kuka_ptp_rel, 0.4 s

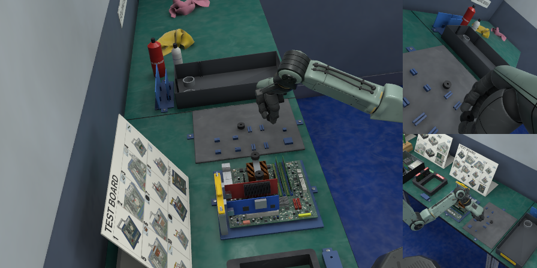R joints 8 11 103 -30 -89 48, 591 -162 92, 0 -1 -100, 47 -88 1, 15, tips 19 37 148, 31 70 149, 8 71 149, -13 49 71. Torso joints 709. Base. Camera 490 1070 991, 20 -77 -61, -98 -16 -12

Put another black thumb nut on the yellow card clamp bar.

PTP_REL {A1 -8.07, A2 0.45, A3 4.09, A4 4.07, A5 -0.80, A6 -8.99}
GRIP(0.6)
SET_thumb({thumb_x 0.1, thumb_y 2.7, thumb_z -1.2})
SET_index({index_x 0.0, index_y -1.2, index_z -0.1})
SET_middle({middle_x 0.2, middle_y -2.0, middle_z -0.7})
SET_ring({ring_x 0.0, ring_y 0.8, ring_z -2.7})
